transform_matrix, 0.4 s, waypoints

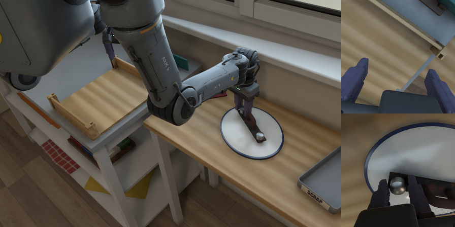R 431 -366 833, 0 0 -100, -53 -85 0, 32. L 454 92 982, 0 0 -100, 0 -100 0, 94. Base. Camera -420 -546 1643, 64 36 -68, 37 -92 -14
right matrix: 0.851 -0.525 0.000 0.431 -0.525 -0.851 0.002 -0.366 -0.001 -0.002 -1.000 0.833; gripper: 0.032
left matrix: 1.000 0.000 0.000 0.454 0.000 -1.000 0.000 0.092 0.000 0.000 -1.000 0.982; gripper: 0.094
base: 0.000 0.000 0.000

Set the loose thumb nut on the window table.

right matrix: 0.106 -0.994 -0.001 0.431 -0.994 -0.106 -0.003 -0.365 0.003 0.001 -1.000 0.834
